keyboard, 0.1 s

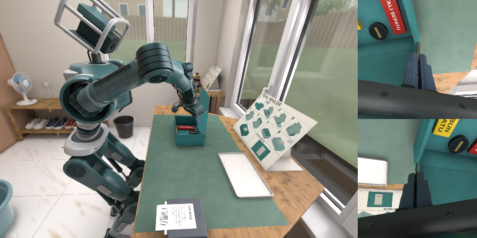R 108 380 739, 34 92 21, -52 0 86, 2. L 93 362 1015, 19 98 -7, 35 0 94, 2. Base. Camera 1329, 1 44 90, 100 -3 0

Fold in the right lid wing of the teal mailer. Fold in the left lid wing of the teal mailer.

R> d4 f1 w11 e8 l1 x2 L> d5 s5 q7 l1 x2
